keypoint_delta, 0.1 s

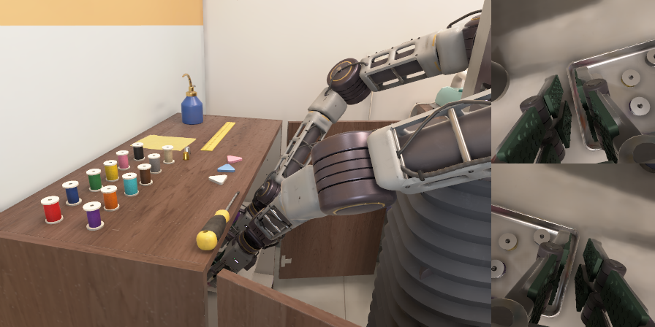R -49 641 917, -59 80 12, 22 1 98, 17. L -79 642 769, -61 78 14, 23 0 97, 17. Camera 1160, 1 37 93, 100 -1 0

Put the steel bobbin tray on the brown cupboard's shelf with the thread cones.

R527485497491499460509500538 L527483492511502537493501459
